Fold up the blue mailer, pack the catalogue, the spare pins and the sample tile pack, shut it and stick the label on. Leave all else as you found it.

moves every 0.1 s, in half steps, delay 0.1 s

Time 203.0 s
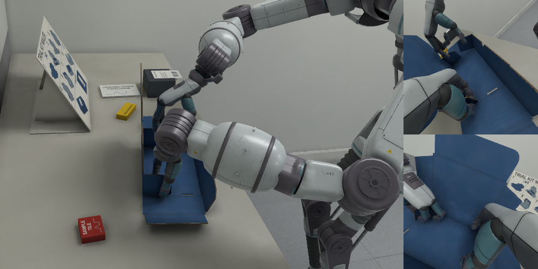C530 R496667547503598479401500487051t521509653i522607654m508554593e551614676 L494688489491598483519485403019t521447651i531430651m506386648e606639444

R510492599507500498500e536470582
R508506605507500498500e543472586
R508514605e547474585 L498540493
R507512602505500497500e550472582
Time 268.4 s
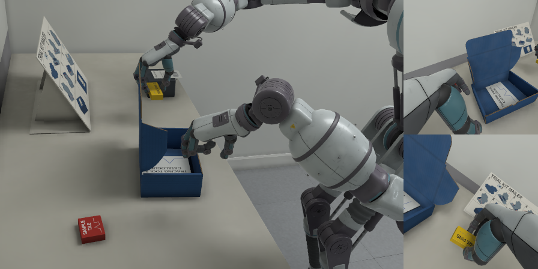C530 R478658592499600501406499466035t521529653i530585654m506585654e560595702 L519651483497594534599499512051t521491653i521393655m509446593e646650438

R571502425499434496500
R555502414497436497500e477494474
R539504401497436497500e461494455
R526506393499436498500e448496436
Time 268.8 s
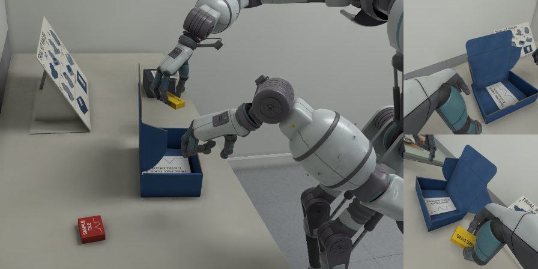C530 R492658574499600501434500425035t521529653i530585654m506585654e557593699 L519651483497594534599499512051t521491653i521393655m509446593e646650438

R516506386499436498500
R510506384499436498500
R509504381499436498500
R511506382499436498500
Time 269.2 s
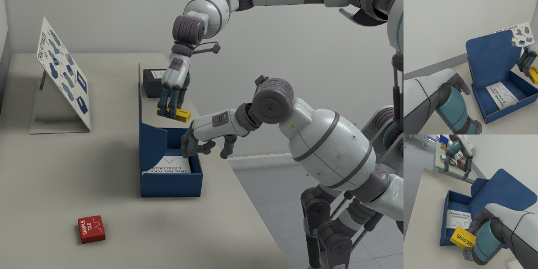C530 R495659551499600501474501403035t521529653i530585654m506585654e545594681 L519651483497594534599499512051t521491653i521393655m509446593e645650438

R511506382499438498500e449516380
R508504392498442499500e456514382
R505502428498462499500e474508421
Re491504468
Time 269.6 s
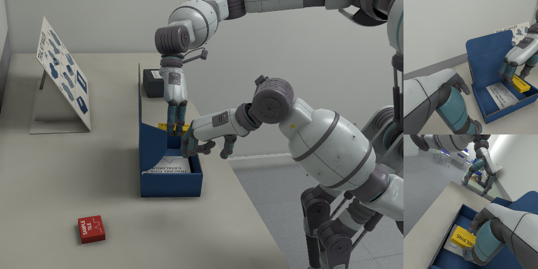C530 R497660530500600500512500401035t521529653i530585654m506585654e536597658 L519651482497594534599499512051t521491653i521393655m509446593e645650438

R500498500t502511498
hold
hold
hold
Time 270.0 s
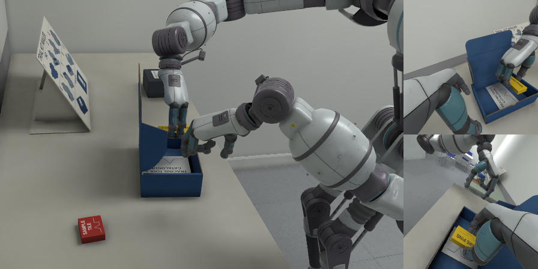C530 R497660530500600500513500401035t522529653i530585654m506585654e536597658 L519651483497594534599499512051t521491653i521393655m509446593e646650438

hold
R498502499
hold
hold
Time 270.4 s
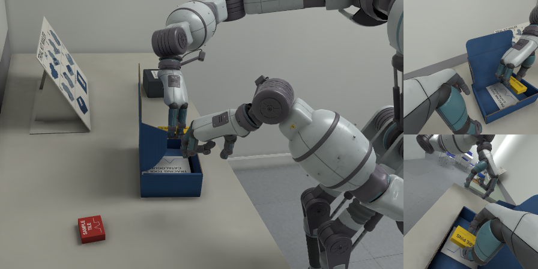C530 R497660530500600500512500401035t522529653i530585654m506585654e536597658 L519651483497594534599499512051t521491653i521393655m509446593e646650438

hold
hold
R484510499
R470522497499500502500
R473542498
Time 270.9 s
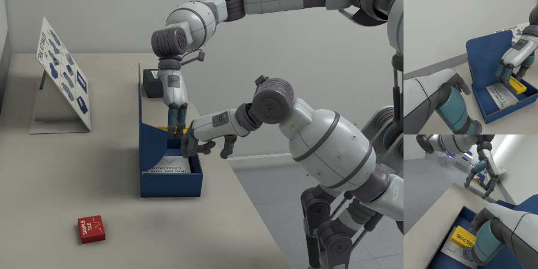C530 R495661530500600500512500401035t522529653i530585654m506585654e536599656 L519651483497594534599499512051t521491653i521393655m509446593e646650438

R490558499
R499570502
R502568501e507528490
R500554500
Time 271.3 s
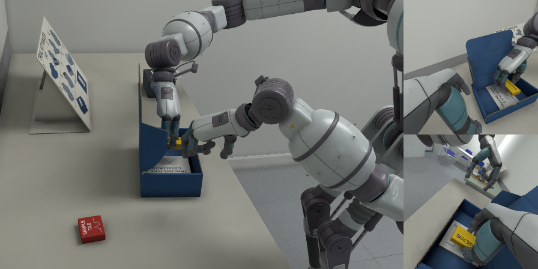C530 R493674530500600500512500401035t522529653i530585654m506585654e538605654 L519651483497594534599499512051t521491653i521393655m509446593e646650438

R501538498
R502532501
R500526500
R500516500t500512498
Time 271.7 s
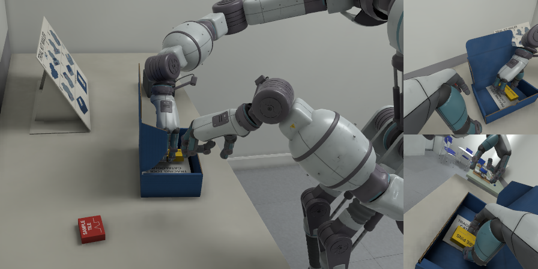C530 R493682530500600500512500401035t522529653i530585654m506585654e539608653 L519651483497594534599499512051t521491653i521393655m509446593e646650438

hold
hold
hold
Rt500509498i500495499m500498499 L466508473492496498500t500501500i500499500
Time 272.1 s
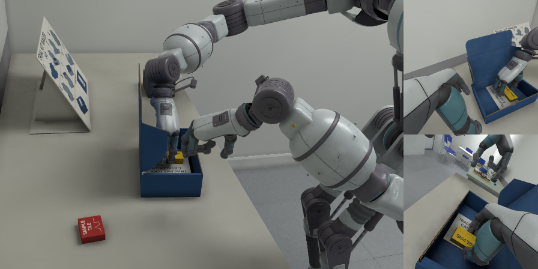C530 R493683530499600500512500401035t522529653i530585654m506585654e539609653 L519651483497594534599499512051t521491653i521393655m509446593e646650438

R500502500t500503500i500498500m500499500 L433514446482494497500t500503500i500497500
Rt500499500i500501500m500501500 L412516431478492496500
R498498499 L412518431478492496500
R499482502t500499500i500501500m500501500 L413518434478492496500
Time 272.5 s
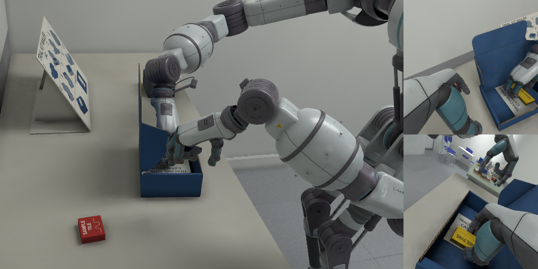C530 R493683530499600500512500401038t522527653i530586654m506586654e539609653 L506654472498597523599498516055t521493653i521391655m509446593e633646437

R500460500i500501500m500501500 L415516435478492496500
R500426500t500497500i500503500m500503500e488460513 L413516436476492497500
R503404505501506498500t500494500i500507500m500508500e487448521 L412518438476492497500
R506406521497524495500t500493500i500509500m500509500e497452549 L406522446474490496500
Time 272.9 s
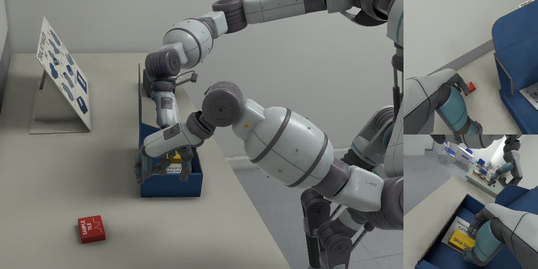C530 R493672530499600500512500401041t522526653i530588654m506588654e537602655 L489658458501600509598497521055t521494653i521391655m509446593e617641439

R512430537493546489500e515466576 L400524459474490496500
R516458549491558489500 L396528479472490496500
R516470551489562488500 L390524490470490497500
R518482549490562486500 L390528498470490497500
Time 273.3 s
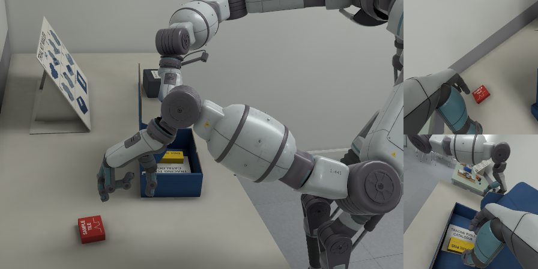C530 R495659537504600495480496402055t521520653i530596654m506596654e541596672 L469663450506600492596497529055t521494653i521390655m509446593e598636447

R518484549490562486500 L397528502472490496500
R519480548489562488500 L432516502482494499500
R520482550491564489500 L472504502
R521482548491564489500
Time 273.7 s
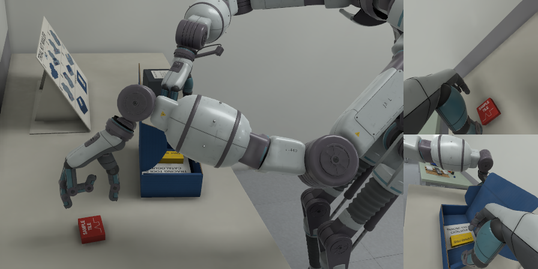C530 R499656547509598484440493421056t522520653i530596654m506596654e549598686 L452667449510597478594498534055t521494653i521390655m509446593e584631457

R521478546491562489500
R520480546491562489500e536518540
R518484550491564487500e531516535
R518484549491564487500e529518528
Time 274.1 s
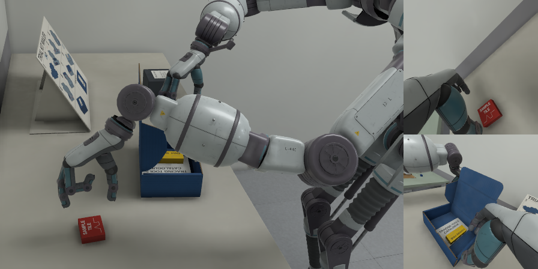C530 R503651556508596473411494455056t522520653i530596654m506596654e557602695 L453667449509597478594499534055t521494653i521390655m509446593e584632456

R520484546493558489500e523518520
R513488527496538493500
R505498510
hold
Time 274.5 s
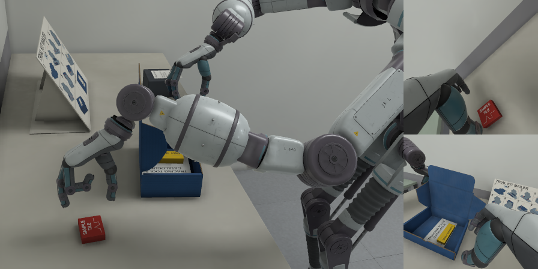C530 R506648564504594465401499488056t522520653i530596654m506596654e561605698 L453667449509597478594499534055t521494653i521390655m509446593e584632456

hold
hold
hold
L502498501
